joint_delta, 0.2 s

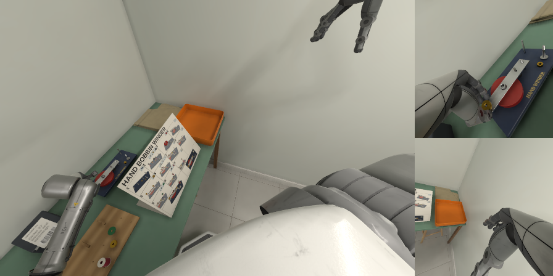R joints -28 91 75 112 101 -98 20, 384 -584 615, 0 0 -100, 100 0 0, 104, tips 9 -10 133, 25 112 135, 7 113 135, -11 113 131. L joints 13 30 -21 100 4 -77 54, 617 360 62, 0 0 -100, -91 -42 0, 23, tips 15 -30 134, 25 -69 135, 7 -69 135, -11 -43 71. Torso joints 840. Base. Camera 123 -37 736, 59 -29 -76, -45 -90 0

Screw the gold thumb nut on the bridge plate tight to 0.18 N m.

R500501500501500500502500 L493542490512577563412498t500502499i500505500m500504501r500500500 B500500500
